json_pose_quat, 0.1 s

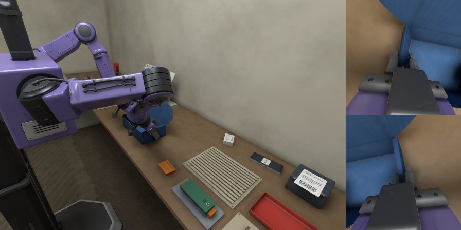R 497 -135 26, 53 -1 -85, -2 -100 0, 13. L 499 88 39, 55 -1 -84, -1 -100 0, 28. Base. Camera 50 -768 563, 59 66 -46, 76 -65 5
{"right": {"position": [0.497, -0.135, 0.026], "rotation": [0.001, 0.960, -0.011, 0.278], "gripper": 0.013}, "left": {"position": [0.499, 0.088, 0.039], "rotation": [0.004, 0.958, -0.004, 0.286], "gripper": 0.028}, "base": [0.000, 0.000, 0.000]}

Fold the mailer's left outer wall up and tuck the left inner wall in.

{"right": {"position": [0.499, -0.136, 0.020], "rotation": [0.003, 0.957, -0.013, 0.291], "gripper": 0.004}, "left": {"position": [0.502, 0.094, 0.034], "rotation": [0.003, 0.956, -0.003, 0.292], "gripper": 0.018}}
